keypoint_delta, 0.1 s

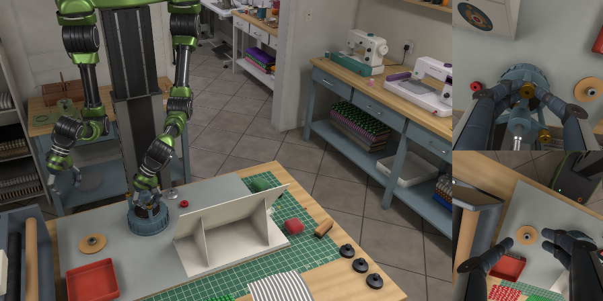R -596 886 1096, 0 100 1, 60 -1 80, 45, tips 0 -32 145, 12 30 146, -12 30 146. L -299 969 1093, 1 100 1, -86 1 -51, 16, tips 0 18 145, 12 -14 146, -12 -15 146. Base. Camera 1971, 0 55 83, 100 0 0

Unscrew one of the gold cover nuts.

R500500500497500496502500503t500500500i500500500m500500500 L500499500522499498479500499t500490497i500507498m500509497 B500500500
